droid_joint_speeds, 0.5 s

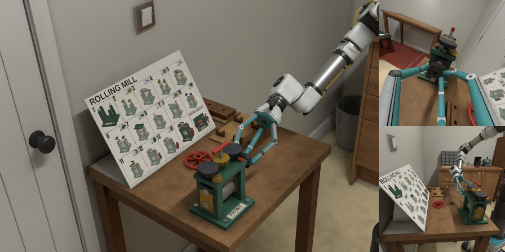R joints 23 60 -74 99 -10 24 146, 455 -72 102, 32 89 -33, 91 -38 -16, 29, tips 0 -45 201, 8 4 200, -8 3 200. Torso joints 530. Base. Camera 198 1083 972, 28 -79 -54, -95 -30 -6

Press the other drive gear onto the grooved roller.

[0.00, -0.01, 0.00, -0.01, 0.01, 0.01, 0.00, 0.92, 0.000, 0.000, 0.000, 0.000, 0.000, 0.000, 0.000, 0.000, 0.000, 0.000, 0.000, 0.000, 0.000]
